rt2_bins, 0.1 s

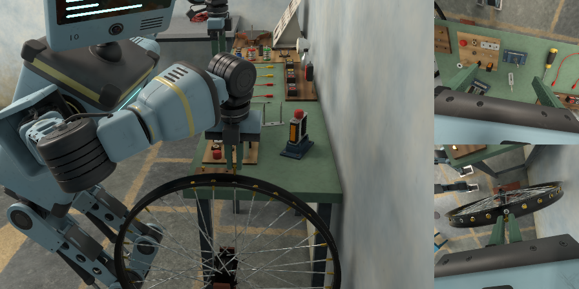R 510 -255 1015, -2 11 -99, 100 3 -2, 10. L 380 287 1100, 0 0 -100, 0 100 0, 110. Base. Camera 635 -995 1462, -19 86 -47, 98 19 -5

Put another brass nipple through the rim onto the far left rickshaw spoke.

0 127 128 124 129 128 129 255 128 128 128 128 128 128 0 128 128 128
